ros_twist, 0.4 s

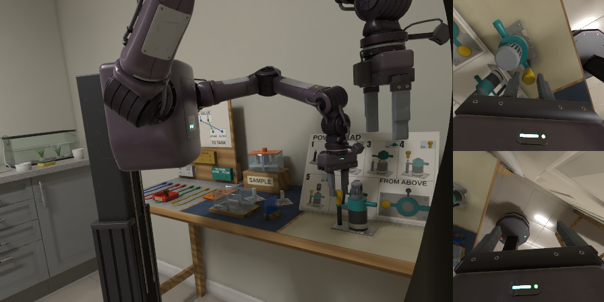R 536 -289 346, 0 0 -100, 0 -100 0, 110. L 545 114 114, 0 0 -100, -93 -38 0, 33. Base. Camera 332 -841 412, -13 98 -15, 99 11 -10

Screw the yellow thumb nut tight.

right_twist: {linear: {x: 0.000, y: 0.000, z: 0.000}, angular: {x: 0.00, y: 0.00, z: 0.00}}
right_gripper: {position: 0.110}
left_twist: {linear: {x: 0.000, y: -0.001, z: -0.001}, angular: {x: 0.00, y: 0.00, z: 1.91}}
left_gripper: {position: 0.000}
cmd_vel: {linear: {x: 0.000, y: 0.000}, angular: {z: 0.000}}
